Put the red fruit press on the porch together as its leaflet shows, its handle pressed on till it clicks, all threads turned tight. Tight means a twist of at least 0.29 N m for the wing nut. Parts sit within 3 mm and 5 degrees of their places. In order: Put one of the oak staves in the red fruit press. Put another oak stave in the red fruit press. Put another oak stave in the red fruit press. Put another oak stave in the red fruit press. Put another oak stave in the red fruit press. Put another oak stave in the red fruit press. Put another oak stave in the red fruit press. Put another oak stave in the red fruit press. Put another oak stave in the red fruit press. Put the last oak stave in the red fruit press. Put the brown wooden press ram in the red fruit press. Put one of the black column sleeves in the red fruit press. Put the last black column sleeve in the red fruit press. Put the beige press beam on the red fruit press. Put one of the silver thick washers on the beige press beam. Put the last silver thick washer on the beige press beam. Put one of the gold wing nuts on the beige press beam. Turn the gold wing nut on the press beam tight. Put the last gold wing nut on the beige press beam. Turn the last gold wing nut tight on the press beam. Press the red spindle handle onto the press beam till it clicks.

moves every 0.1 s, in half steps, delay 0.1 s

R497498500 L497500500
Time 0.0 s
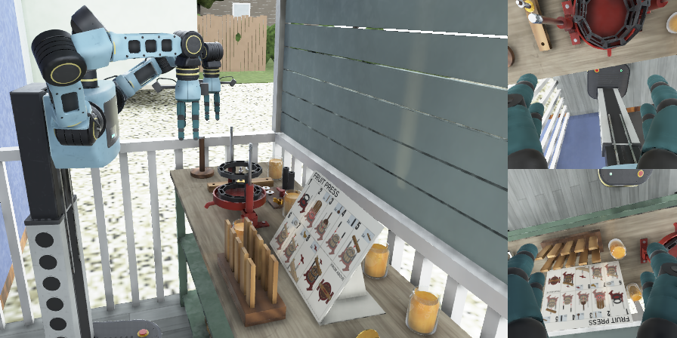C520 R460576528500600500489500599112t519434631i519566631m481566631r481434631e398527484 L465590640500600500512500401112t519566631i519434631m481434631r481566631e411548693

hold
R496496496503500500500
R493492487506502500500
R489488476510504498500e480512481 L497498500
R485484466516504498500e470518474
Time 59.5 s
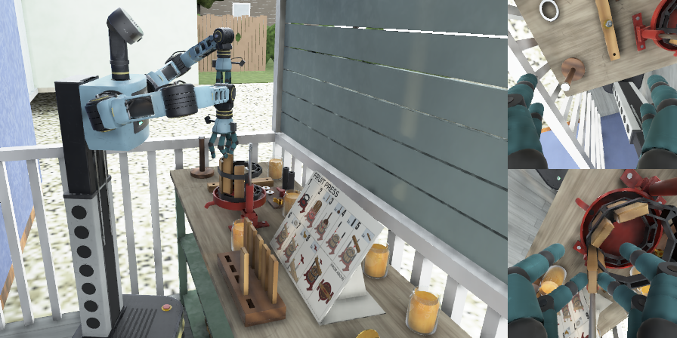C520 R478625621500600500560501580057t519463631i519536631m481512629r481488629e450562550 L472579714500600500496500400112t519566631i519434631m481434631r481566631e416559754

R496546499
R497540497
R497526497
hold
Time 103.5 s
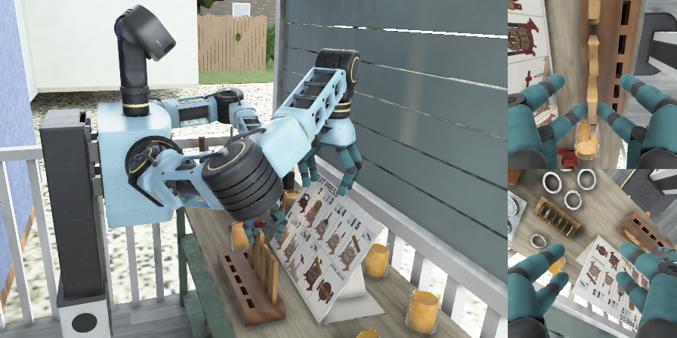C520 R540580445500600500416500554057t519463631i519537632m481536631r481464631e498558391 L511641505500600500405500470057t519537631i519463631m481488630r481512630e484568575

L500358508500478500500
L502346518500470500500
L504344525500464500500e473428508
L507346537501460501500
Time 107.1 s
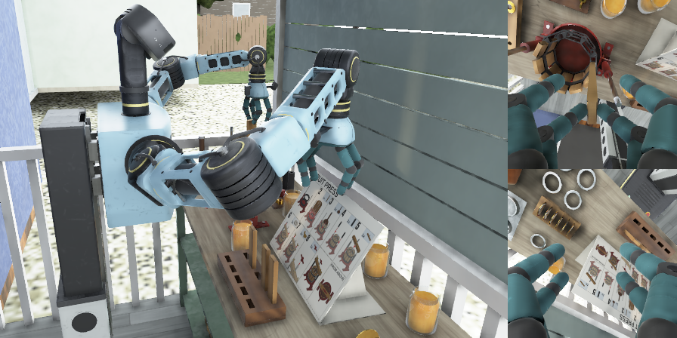C520 R540580446500600500416500554057t519463631i519537632m481536631r481464631e498558391 L506591622500600500558500419057t519537631i519463631m481488630r481512630e431551617

hold
L497516497
L497534494
L496546493
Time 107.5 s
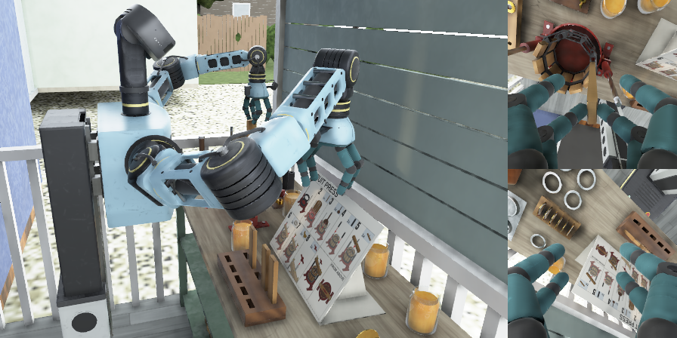C520 R540580446500600500416500554057t519463631i519537632m481536631r481464631e498558391 L506592621500600500558500419057t519537631i519463631m481488630r481512630e431552617

L496546493
L496538496
L497528497
L497520500
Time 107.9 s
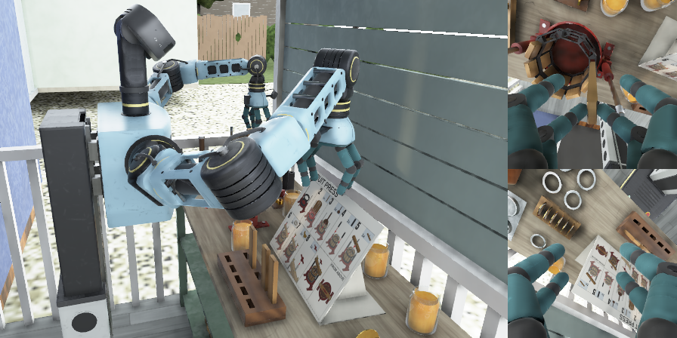C520 R540580446500600500416500554057t519463631i519537632m481536631r481464631e498558391 L506600621500600500558500419057t519537631i519463631m481488630r481512630e430554618

L499518499
L499518499
L499516499
L497510500
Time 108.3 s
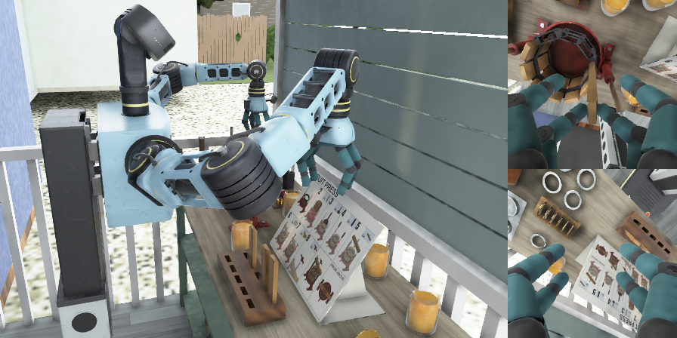C520 R540580446500600500416500554057t519463631i519537632m481536631r481464631e498558391 L506603621500600500558500419057t519537631i519463631m481488630r481512630e430556619

L496504499
hold
hold
hold
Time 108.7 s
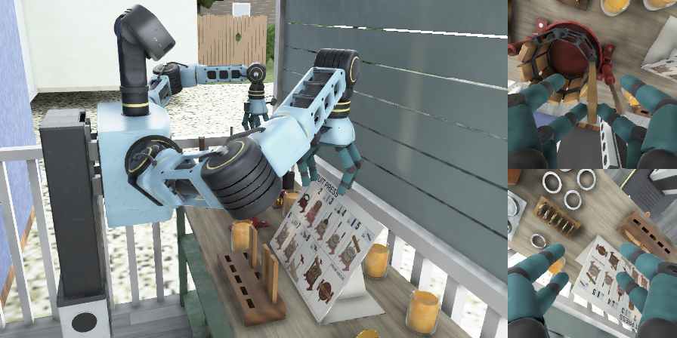C520 R540580446500600500416500554057t519463631i519537632m481536631r481464631e498558391 L506605621500600500558500419057t519537631i519463631m481488630r481512630e429556619

L500524500
L500550500
L499578501
L499588501
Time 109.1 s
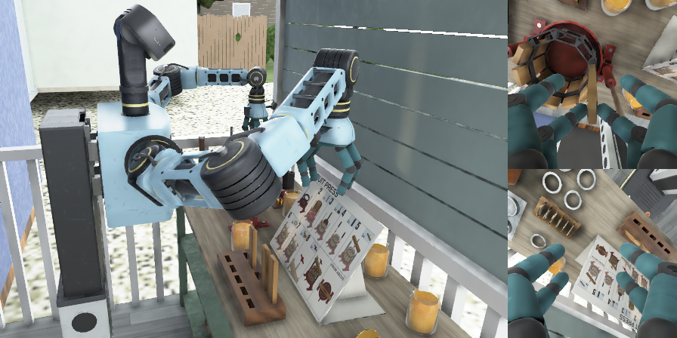C520 R540580446500600500416500554057t519463631i519537632m481536631r481464631e498558391 L506612621500600500558500419057t519537631i519463631m481488630r481512630e430558620

L499582501
L499568499
L497556497
L496550499
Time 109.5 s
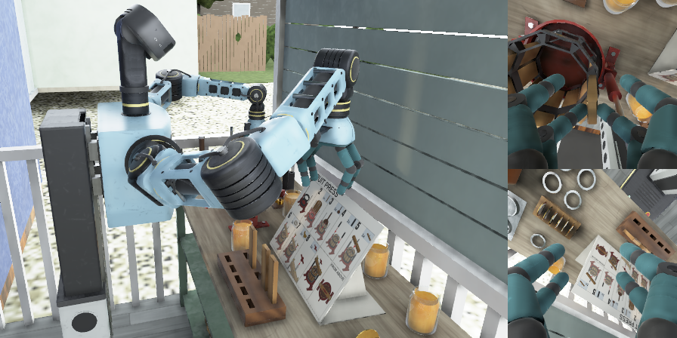C520 R540580446500600500416500554057t519463631i519537632m481536631r481464631e498558391 L507625621500600500558500419057t519537631i519463631m481488630r481512630e430562620

L497544500
L497540500
L499526499e503518503
L499512499e504510501
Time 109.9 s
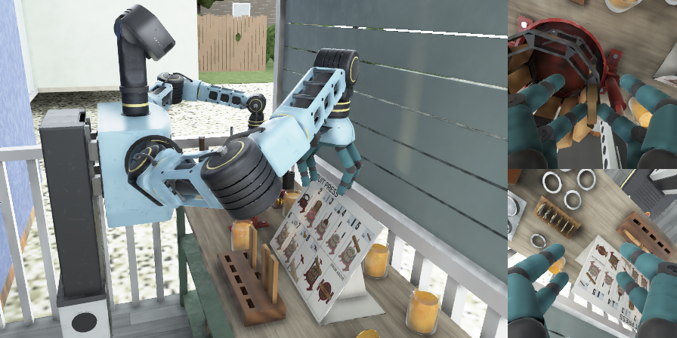C520 R540580446500600500416500554057t519463631i519537632m481536631r481464631e498558391 L506632621500600500558500419057t519537631i519463631m481488630r481512630e431564621

Le501508501
hold
hold
hold
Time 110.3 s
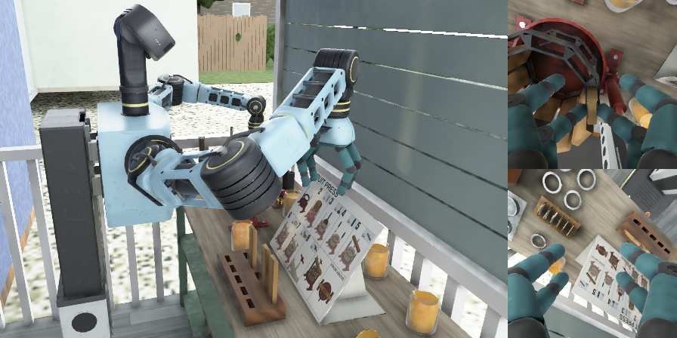C520 R540580446500600500416500554057t519463631i519537632m481536631r481464631e498558391 L507633621500600500558500419057t519537631i519463631m481488629r481512629e431566621

Lm500505498r500495498
Lm500502499r500498499
Lt500501500i500499500m500499500r500501500
Lt500504500i500496500m500497500r500503500
Lt500506500i500494500m500495500r500505500
Lt500503500i500497500m500479501r500521501
Lt500498500i500502500m500479501r500521501
L499494499t500495500i500504500
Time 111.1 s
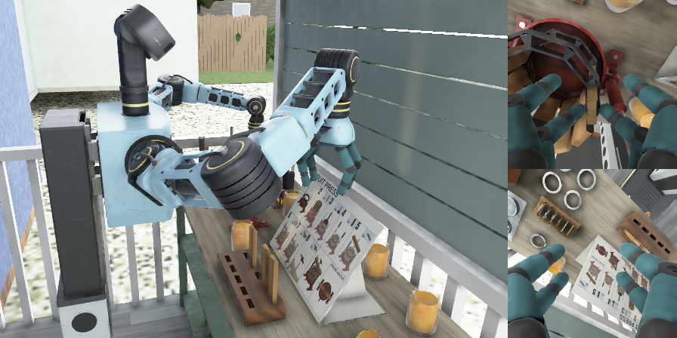C520 R540580446500600500416500554057t519463631i519537632m481536631r481464631e498558391 L507633621500600500558500419066t519541631i519459631m481477630r481523630e430566621

L499472499500502500500t500496500i500504500
L498446496500504500500m500496500r500504500
L502412483500516500500
L509394462500532500500
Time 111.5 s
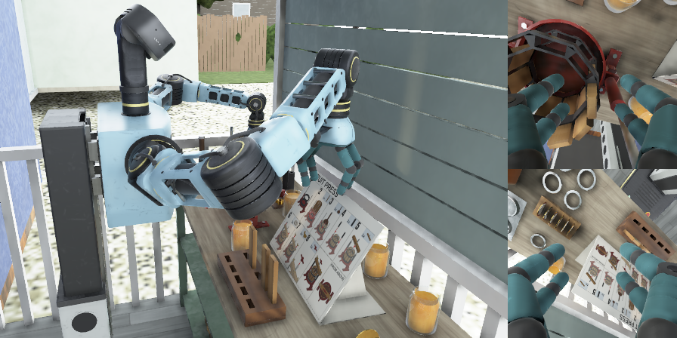C520 R540580446500600500416500554057t519463631i519537632m481536631r481464631e498558391 L507629621500600500557500418058t519537631i519463631m481465631r481535631e430565621

L523410423500550500500e532460484
L536444386501562501500e552460477
L541484360500572503500e567468473
L541514349499578501500e573480470
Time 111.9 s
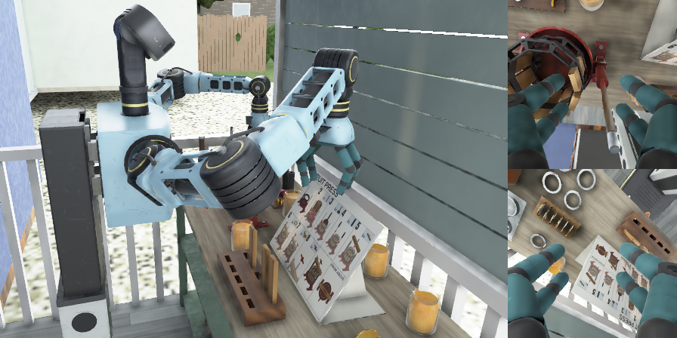C520 R540580446500600500416500554057t519463631i519537632m481536631r481464631e498558391 L510614610501600501535500406057t519537631i519463631m481464631r481536631e434559619

L530530346499584501500
L518538344497588500500
L506538343499590499500
L497538343496592499500
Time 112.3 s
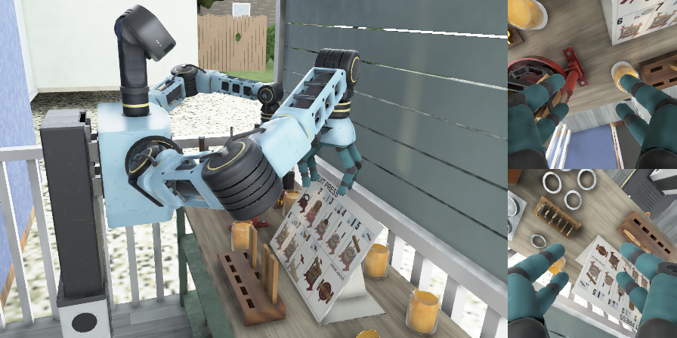C520 R540580446500600500416500554057t519463631i519537632m481536631r481464631e498558391 L517618580499600501480501402057t519537631i519463631m481464631r481536631e450556612

L486538343496590499500e571500454
L480538344497588500500e571500449
L470538345497584500500e572504441
L463538347497578500500e570508434
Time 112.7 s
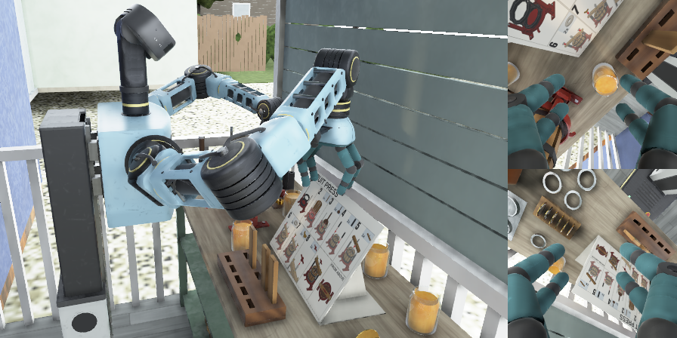C520 R540580446500600500416500554057t519463631i519537632m481536631r481464631e498558391 L516625553500600501432501427057t519537631i519463631m481464631r481536631e463556603

L458536353497570500500
L455534364497560500500
L460528388497544500500
L468520417496530499500
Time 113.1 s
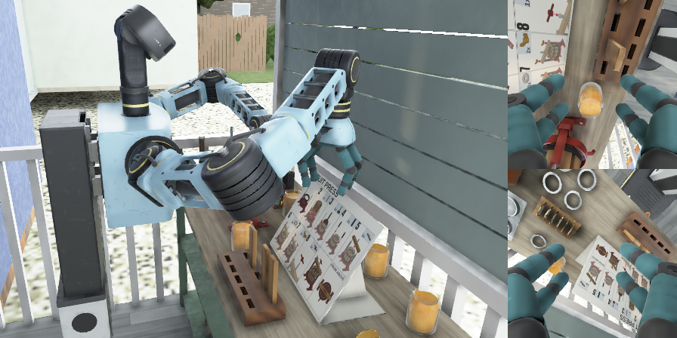C520 R540580445500600500416500554057t519463631i519537632m481536631r481464631e498558391 L510630530500600501410500456057t519537631i519463631m481464631r481536631e471557593

L480510451
L488506478497506500500
hold
hold
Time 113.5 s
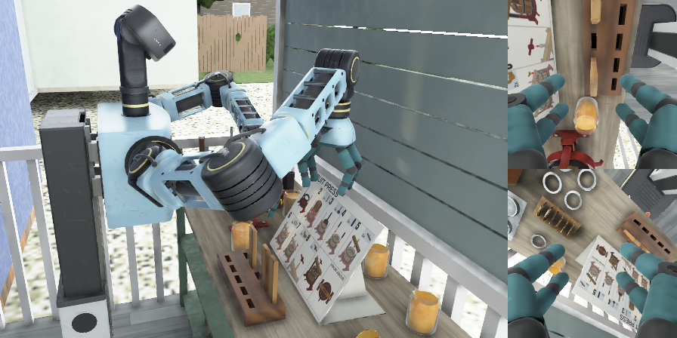C520 R540580445500600500416500554057t519463631i519537632m481536631r481464631e498558391 L506633519500600500405500469057t519537631i519463631m481464631r481536631e476558587

hold
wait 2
L497498503
L499498504
hold
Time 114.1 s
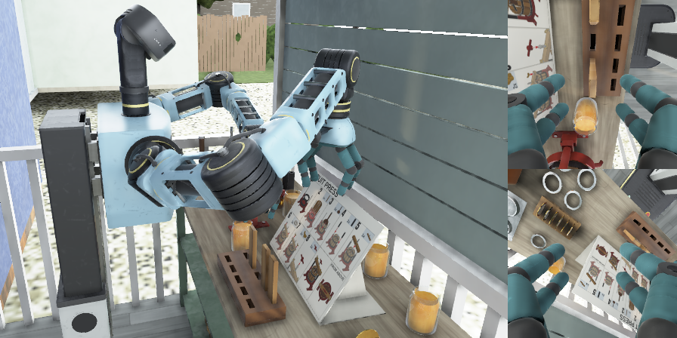C520 R540580445500600500416500554057t519463631i519537632m481536631r481464631e498558391 L506633519500600500405500469057t519537631i519463631m481464631r481536631e476558587

hold
hold
L496522499
L494542497
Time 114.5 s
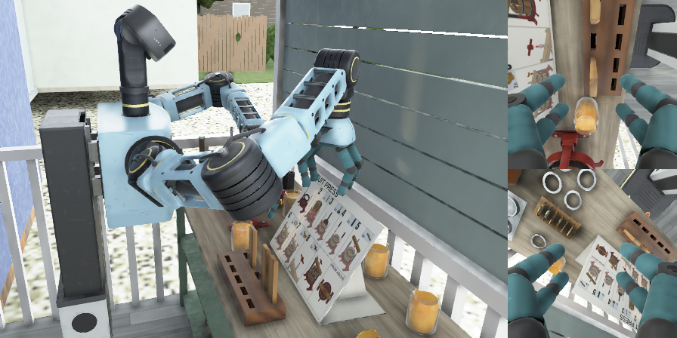C520 R540580445500600500416500554057t519463631i519537632m481536631r481464631e498558391 L507634519500600500405500469057t519537631i519463631m481464631r481536631e476559587

L494558497
L496558499
L497554500
L497546500e508516491
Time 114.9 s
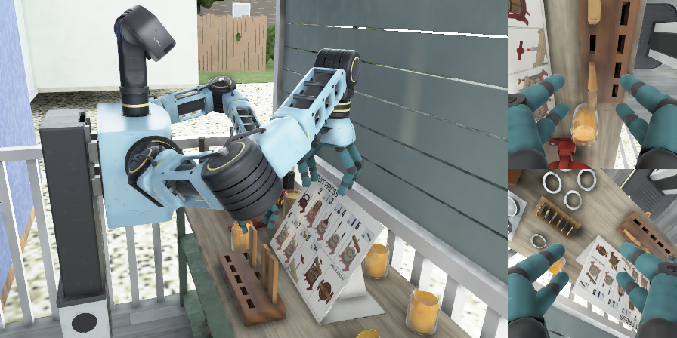C520 R540580445500600500416500554057t519463631i519537632m481536631r481464631e498558391 L506644519500600500405500469057t519537631i519463631m481464631r481536631e478564585

L496528502
L497512500
hold
hold
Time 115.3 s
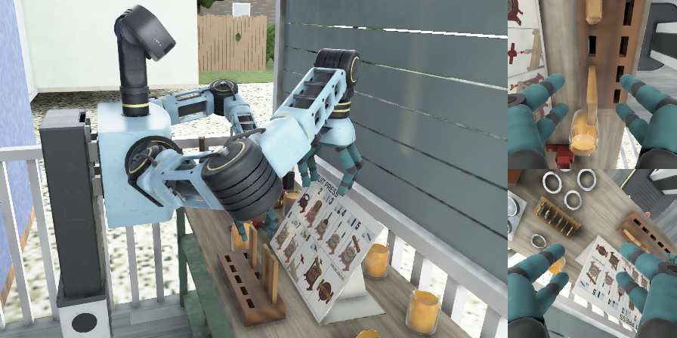C520 R540580445500600500416500554057t519463631i519537632m481536631r481464631e498558391 L506648519500600500405500469057t519537631i519463631m481464631r481536631e479565585

hold
Lm500506501r500494501
Lm500507500r500493500
Lm500509499r500491499
Lm500509499r500491499
Lm500508499r500492499
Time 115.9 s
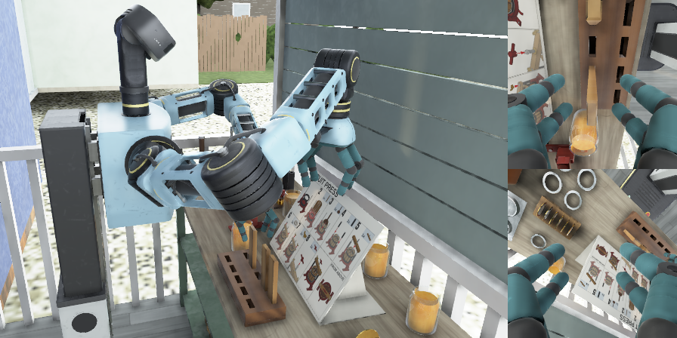C520 R540580445500600500416500554057t519463631i519537632m481536631r481464631e498558391 L506648519500600500405500469057t519537631i519463631m481470631r481530631e479565585

Lm500507500r500493500
Lm500507499r500493499
Lm500507499r500493499
Lm500507499r500493499
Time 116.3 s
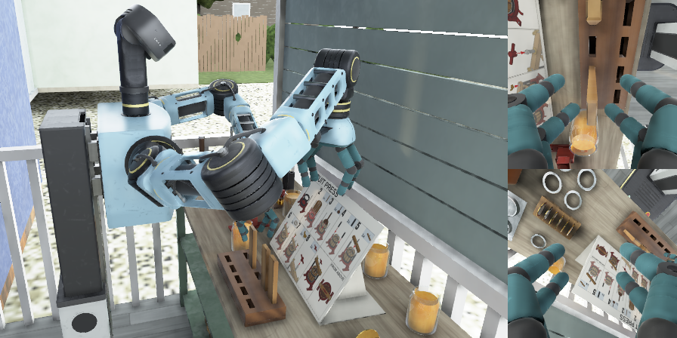C520 R540580445500600500416500554057t519463631i519537632m481536631r481464631e498558391 L506648519500600500405500469057t519537631i519463631m481479630r481521630e479565585

Lm500506499r500494499
Lm500506499r500494499
Lm500506499r500494499
Lm500506499r500494499
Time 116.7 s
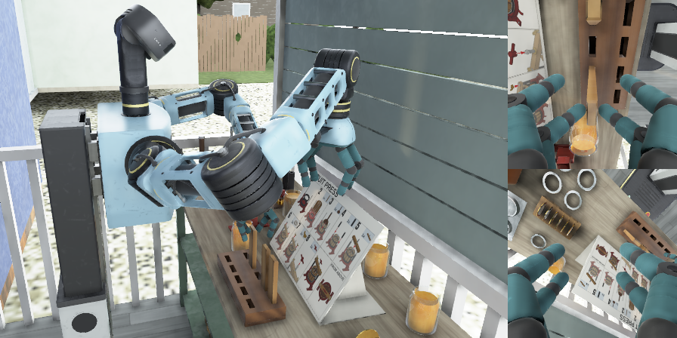C520 R540580445500600500416500554057t519463631i519537632m481536631r481464631e498558391 L506648519500600500405500469057t519537631i519463631m481486629r481514629e479565585

L497496503m500506499r500494499
L497476503m500506499r500494499
L497450503m500507498r500493498
L499422504
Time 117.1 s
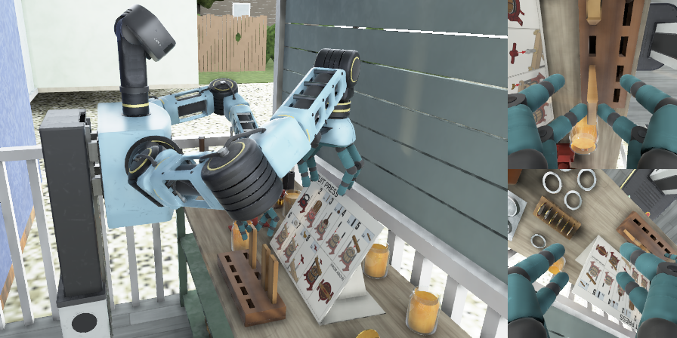C520 R540580445500600500416500554057t519463631i519537632m481536631r481464631e498558391 L506644519500600500405500469057t519537631i519463631m481488630r481512630e478563585

L502404513500498500500
L510394542500494500500
L519394576500488500500
L527408611500484500500
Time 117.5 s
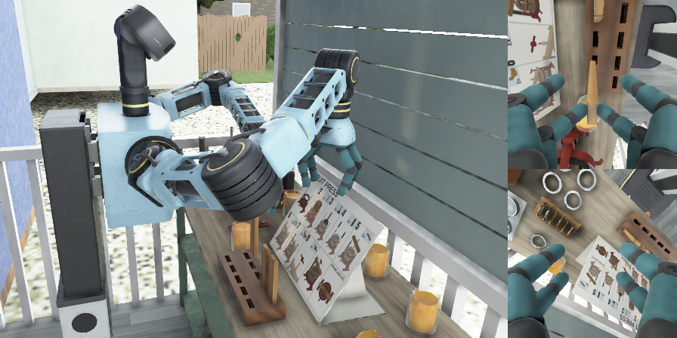C520 R540580445500600500416500554057t519463631i519537632m481536631r481464631e498558391 L507629523500600500406500467057t519537631i519463631m481488630r481512630e475558589

L532424632501484501500e435480568
L534436642501482501500
L531442645501480501500
L525446648503478500500
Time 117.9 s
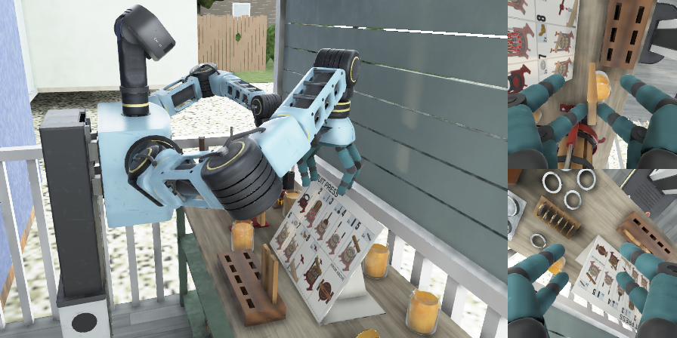C520 R540580446500600500416500554057t519463631i519537632m481536631r481464631e498558391 L514615548500600499410500456057t519537631i519463631m481488630r481512630e461554604

L521446649503478500500
L516446652503476500500e442498538
L510446653501476501500e446498531
L503446651501476501500e451498525
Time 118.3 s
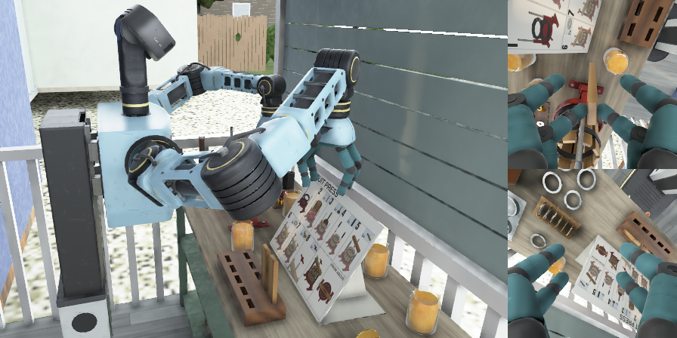C520 R540580446500600500416500554057t519463631i519537632m481536631r481464631e498558391 L517605574501600499417500444057t519537631i519463631m481488630r481512630e450554611

L497446651501476501500e457502522
L491444652503476500500e464502518
L484446650503476500500e468500514
L480446649503478500500e472498509
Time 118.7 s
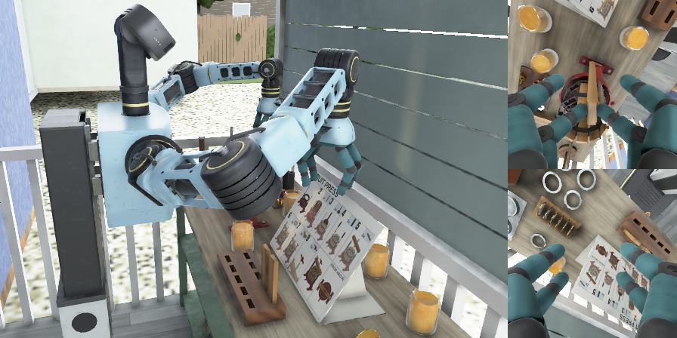C520 R540580446500600500416500554057t519463631i519537632m481536631r481464631e498558391 L517597597501600499425499434057t519537631i519463631m481488630r481512630e443554614

L474446649503478500500e482494505
L467446648503480500500
L463450647504480501500
L462468643504482501500
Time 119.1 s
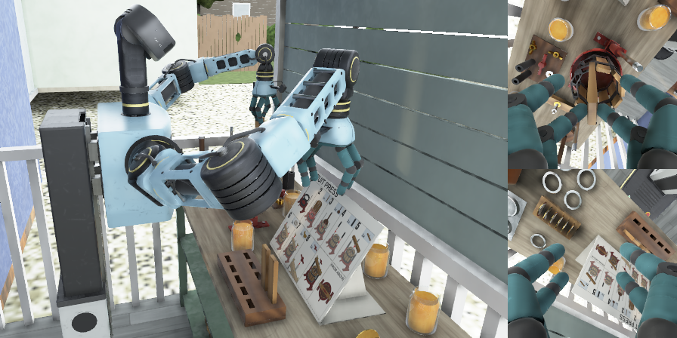C520 R540580446500600500416500554057t519463631i519537632m481536631r481464631e498558391 L512586626501600499435499424057t519537631i519463631m481488630r481512630e438554616

L463492630504486501500
L470522596503490500500
L480540559503492500500
L491536527
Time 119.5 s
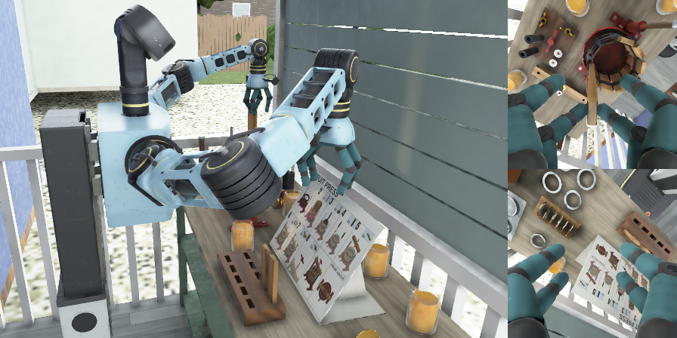C520 R540580446500600500416500554057t519463631i519537632m481536631r481464631e498558391 L507587643501600499440499420057t519537631i519463631m481488630r481512630e439555616

hold
L497504500
hold
hold
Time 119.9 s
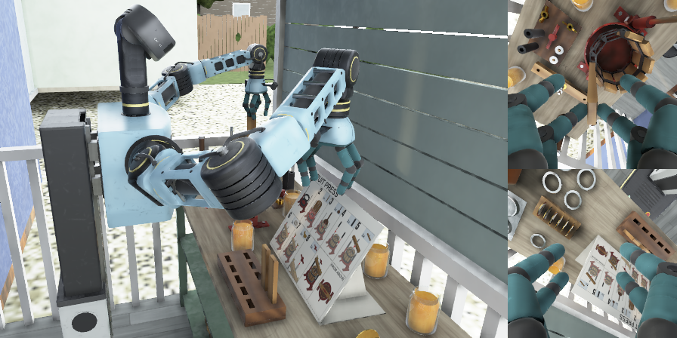C520 R540580446500600500416500554057t519463631i519537632m481536631r481464631e498558391 L506591645501600500441500419057t519537631i519463631m481488630r481512630e438557617

hold
hold
hold
L498498496
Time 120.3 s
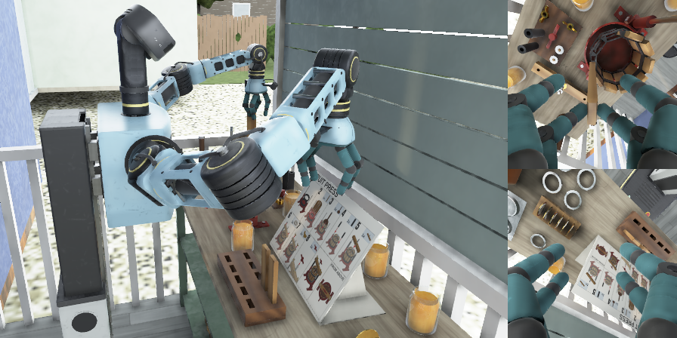C520 R540580446500600500416500554057t519463631i519537632m481536631r481464631e498558391 L506591646501600500441500419057t519537631i519463631m481488630r481512630e438557617

hold
hold
hold
hold
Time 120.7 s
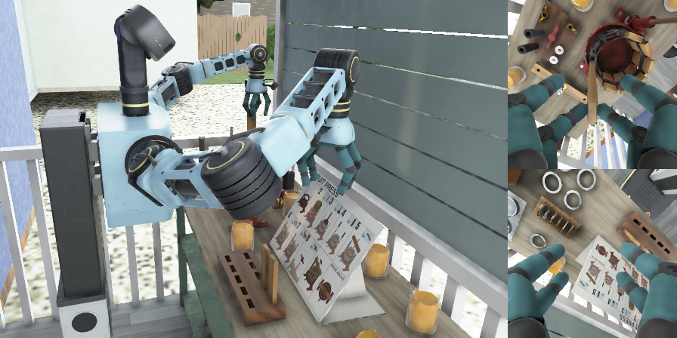C520 R540580446500600500416500554057t519463631i519537632m481536631r481464631e498558391 L506591645501600500441500419057t519537631i519463631m481488630r481512630e438557617

L496516499
L496534496
L496548496
L496546496
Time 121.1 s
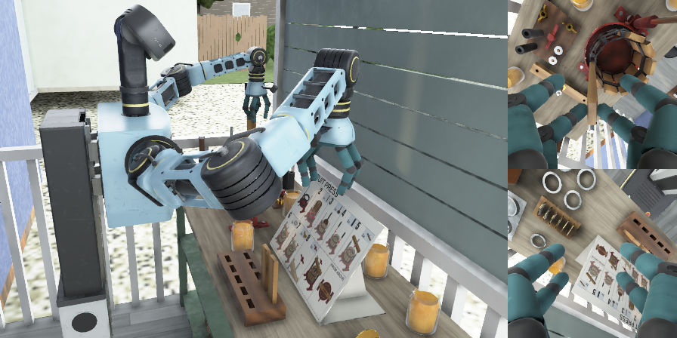C520 R540580446500600500416500554057t519463631i519537632m481536631r481464631e498558391 L506595645500600500441500419057t519537631i519463631m481488630r481512630e436559618

L497538497
L497528497
L499520499
L497518500
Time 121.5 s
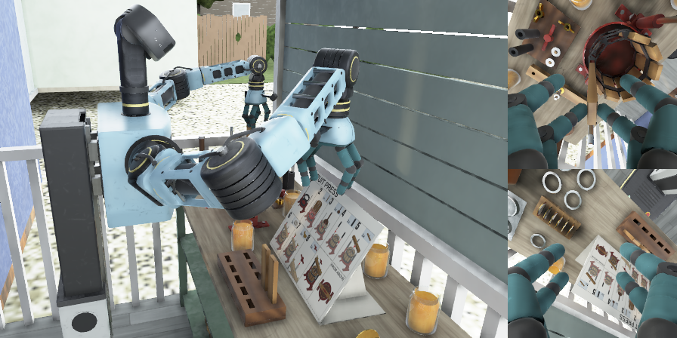C520 R540580446500600500416500554057t519463631i519537632m481536631r481464631e498558391 L506601645500600500441500419057t519537631i519463631m481488630r481512630e435561619

L497518500
L497516497
L497510497
hold
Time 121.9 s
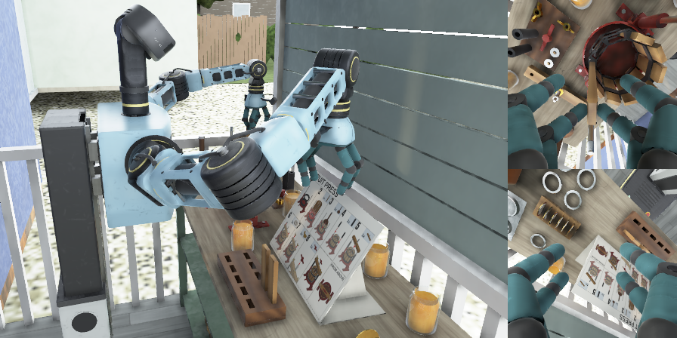C520 R540580446500600500416500554057t519463631i519537632m481536631r481464631e498558391 L506605645500600500441500419057t519537631i519463631m481488630r481512630e434562620

hold
hold
L499524499e500500500
L500550497
L501576499
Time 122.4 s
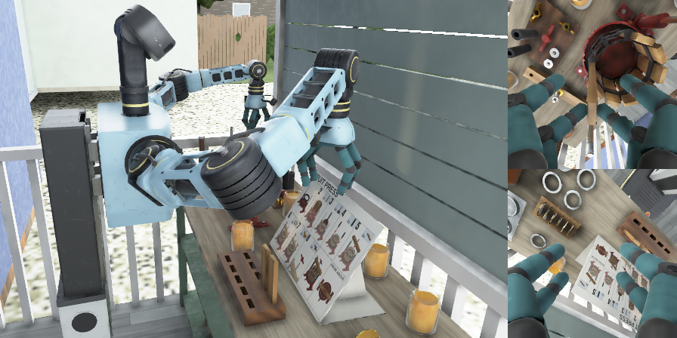C520 R540580446500600500416500554057t519463631i519537632m481536631r481464631e498558391 L506606645501600500441500419057t519537631i519463631m481488630r481512630e434562620

L501588499
L500582500
L499568499
L497556497
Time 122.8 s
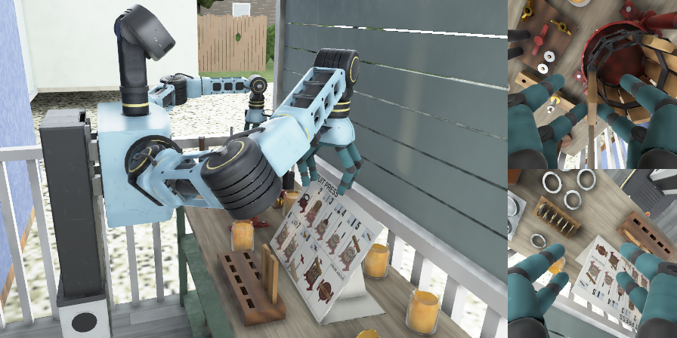C520 R540580446500600500416500554057t519463631i519537632m481536631r481464631e498558391 L507622645500600500441500419057t519537631i519463631m481488630r481512630e434567621

L497550497
L497544497
L497538500
L499524499
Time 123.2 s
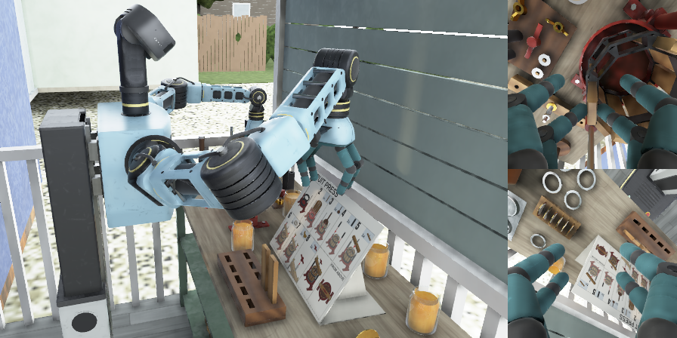C520 R540580446500600500416500554057t519463631i519537632m481536631r481464631e498558391 L507630645500600500441500419057t519537631i519463631m481488630r481512630e433569621

L499512499
hold
hold
hold
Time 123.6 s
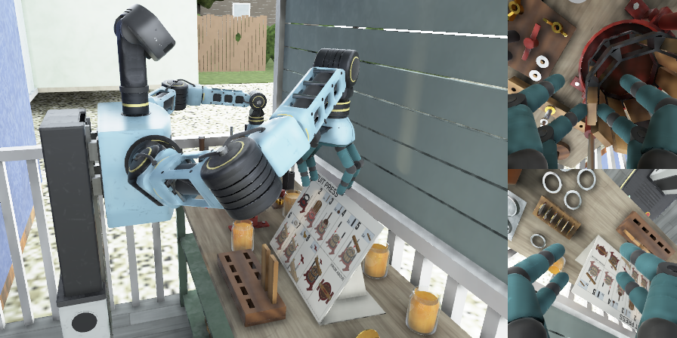C520 R540580446500600500416500554057t519463631i519537632m481536631r481464631e498558391 L507633644501600500441500419057t519537631i519463631m481488630r481512630e434570621

L497500500m500505498r500495498
Lm500502499r500498499
Lt500501500i500499500m500499500r500501500
Lt500504500i500496500m500497500r500503500
Lt500506500i500494500m500495500r500505500
Lt500503500i500497500m500479501r500521501
Lt500498500i500501500m500479501r500521501
